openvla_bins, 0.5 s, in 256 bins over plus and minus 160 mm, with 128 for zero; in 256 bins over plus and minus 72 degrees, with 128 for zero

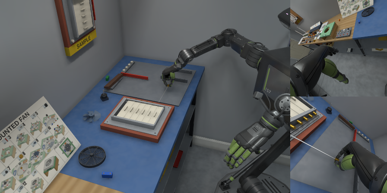R 143 -74 1661, 4 86 51, -92 -17 36, 0, tips 15 36 124, 16 58 125, 6 44 69, -10 40 61, -20 38 55. L 326 198 907, 4 83 56, 95 -20 24, 96, tips 15 12 123, 21 -106 124, 4 -106 125, -13 -107 122, -28 -104 102. Base. Camera 1744, -3 -83 -56

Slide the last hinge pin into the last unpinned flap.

125 139 127 129 129 128 0 128 128 128 128 128 128 128 128 128 128 128 128 128 128 128 128 128 128 128 128 128 255 128 128 128 128 128 128 128 128 128 128 128 128 128 128 128 128 128 128
